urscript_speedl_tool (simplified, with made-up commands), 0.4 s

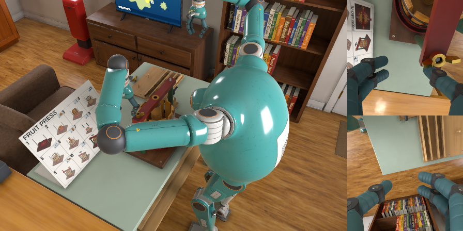R 119 761 1346, -1 100 0, -78 0 62, 38, tips 0 -28 145, 12 27 146, -12 26 146. L -198 840 852, -1 100 1, 93 1 -37, 52, tips 0 36 146, 12 -33 147, -12 -32 147. Base. Camera 1129, 0 71 70, 100 0 0

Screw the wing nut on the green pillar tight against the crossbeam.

right: speedl(in_tool([0.000, 0.000, 0.000, 0.00, 0.00, 0.00]), a=5)
right: rq_move(178)
right: set_thumb([0.000, 0.000, 0.000])
right: set_index([0.000, 0.000, 0.000])
right: set_middle([0.000, 0.000, 0.000])
left: speedl(in_tool([0.067, 0.024, 0.003, -0.01, 0.00, -0.34]), a=5)
left: rq_move(156)
left: set_thumb([0.000, -0.005, -0.001])
left: set_index([0.000, 0.000, 0.000])
left: set_middle([0.000, 0.000, 0.000])
set_base([0.000, 0.000, 0.000])
